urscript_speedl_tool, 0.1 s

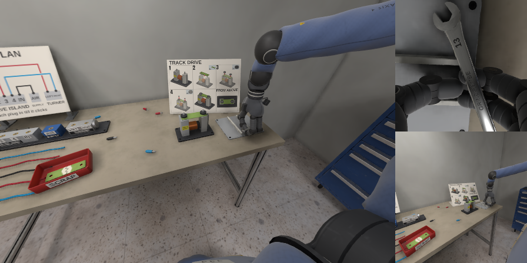R 236 417 494, 2 100 -5, 30 -5 -95, 0, tips 0 -9 157, 15 7 160, -15 7 159. Base. Head -14 40. Camera 433, 0 64 76, 100 0 0

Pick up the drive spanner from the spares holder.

speedl(in_tool([-0.006, -0.011, -0.031, 0.00, 0.00, 0.00]), a=5)
rq_move(255)
set_thumb([0.000, 0.073, -0.051])
set_index([0.000, -0.052, -0.041])
set_middle([0.000, -0.052, -0.041])
set_base([0.000, 0.000, 0.00])
set_head([0.00, 0.00])
